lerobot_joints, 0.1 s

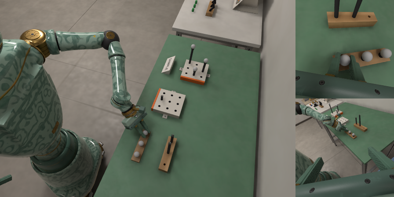R joints 1 43 67 143 -102 124 -54, 278 -317 296, 52 70 -49, 80 -60 -3, 110. L joints 90 31 -109 101 -159 50 56, 575 54 30, 58 -36 -73, -51 -86 2, 22. Torso joints 304. Base. Camera 669 -350 907, -11 56 -82, 99 17 -1
{"right_j1.pos": 1.3, "right_j2.pos": 42.8, "right_j3.pos": 66.8, "right_j4.pos": 142.7, "right_j5.pos": -102.4, "right_j6.pos": 124.5, "right_j7.pos": -54.2, "right_grip.pos": 100, "left_j1.pos": 89.7, "left_j2.pos": 30.7, "left_j3.pos": -108.6, "left_j4.pos": 100.9, "left_j5.pos": -158.5, "left_j6.pos": 49.7, "left_j7.pos": 56.0, "left_grip.pos": 20, "t1.pos": 303.6, "forward.pos": 0.0, "left.pos": 0.0, "turn_left.pos": 0.0}

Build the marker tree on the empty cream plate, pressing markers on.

{"right_j1.pos": 1.3, "right_j2.pos": 42.8, "right_j3.pos": 66.9, "right_j4.pos": 142.8, "right_j5.pos": -102.3, "right_j6.pos": 124.5, "right_j7.pos": -54.2, "right_grip.pos": 100, "left_j1.pos": 90.4, "left_j2.pos": 31.0, "left_j3.pos": -108.6, "left_j4.pos": 101.6, "left_j5.pos": -158.0, "left_j6.pos": 50.1, "left_j7.pos": 55.7, "left_grip.pos": 0, "t1.pos": 303.6, "forward.pos": -0.1, "left.pos": -0.1, "turn_left.pos": 0.0}
